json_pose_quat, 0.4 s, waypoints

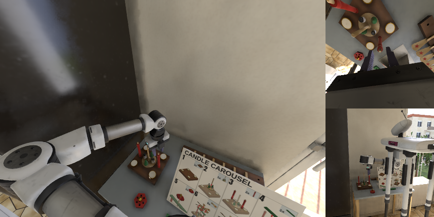R 588 174 946, -1 -1 -100, 78 -62 0, 36. Base. Camera 253 29 1490, 77 27 -58, 33 -94 0
{"arm": {"position": [0.588, 0.174, 0.946], "rotation": [0.001, 0.900, 0.435, -0.004], "gripper": 0.036}, "base": [0.000, 0.000, 0.000]}

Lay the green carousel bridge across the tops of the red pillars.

{"arm": {"position": [0.587, 0.174, 0.962], "rotation": [0.002, 0.900, 0.435, -0.005]}}
